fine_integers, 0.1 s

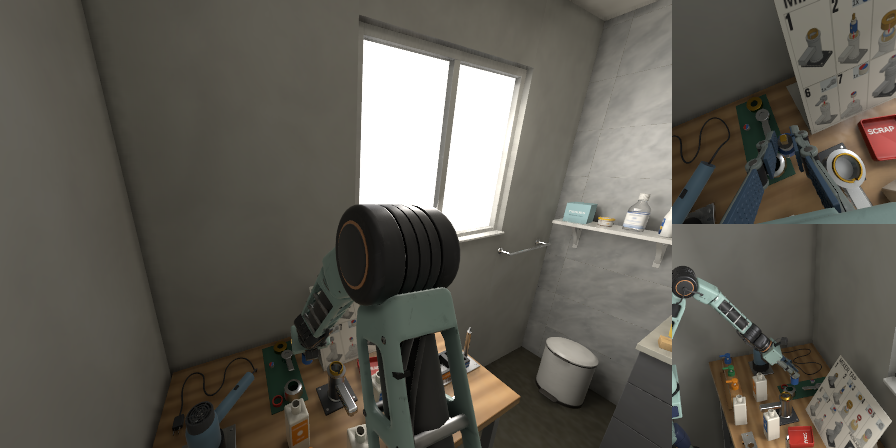R 589 -27 169, 63 -8 -77, -12 -99 1, 22. Base. Camera 6 101 727, 90 -35 -26, -36 -93 0
58930,-2692,16894,29091,-1685,10436,2248,0,0,0

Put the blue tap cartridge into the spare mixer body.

57412,-4527,17773,29422,-693,10421,1391,13,1,1
